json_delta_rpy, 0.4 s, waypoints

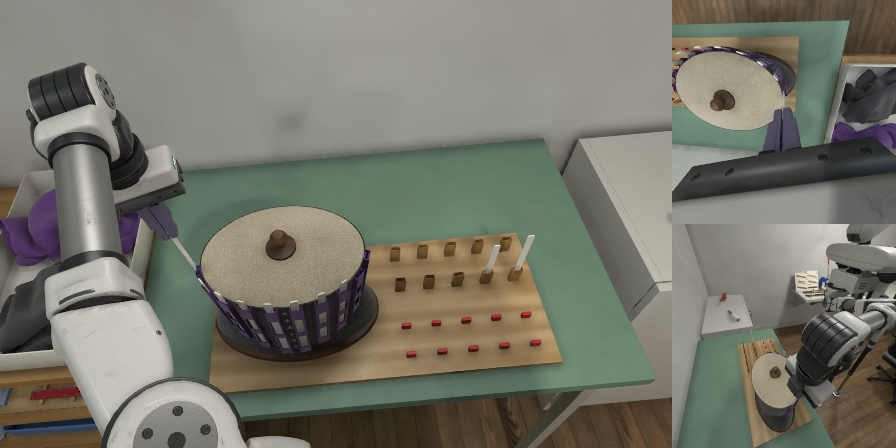R 687 423 330, 1 -11 -99, -23 97 -10, 1. Base. Camera 258 189 868, 61 0 -79, -7 -100 -6

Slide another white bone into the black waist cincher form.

{"arm": {"position": {"x": 0.4, "y": -4.4, "z": -41.6}, "rotation": {"roll": -0.3, "pitch": 0.1, "yaw": 0.0}, "grip": 0.00}}
